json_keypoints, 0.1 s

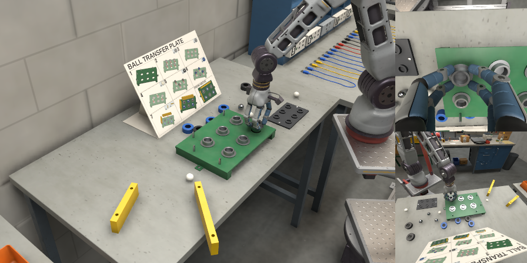R 737 58 73, 0 0 -100, 60 80 0, 25, tips 19 -20 146, 18 21 146, -18 21 146, -18 -23 147. Base. Camera 925 1269 892, 2 -81 -58, -100 -3 1
{"arm": {"points": [737.9, 58.1, 192.8, 724.0, 40.3, 72.9, 750.7, 76.1, 72.8], "thumb": [19.1, -19.5, 145.7], "index": [18.4, 21.1, 146.5], "middle": [-18.4, 20.9, 146.5], "ring": [-18.4, -22.7, 146.7]}, "base": [0.0, 0.0, 0.000]}

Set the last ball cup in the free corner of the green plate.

{"arm": {"points": [737.9, 58.5, 184.1, 728.4, 46.5, 64.1, 746.3, 70.6, 64.1], "thumb": [18.1, -0.1, 137.2], "index": [18.4, -9.4, 132.0], "middle": [-18.4, -9.6, 132.0], "ring": [-18.4, 10.4, 130.7]}, "base": [0.1, 0.1, 0.000]}
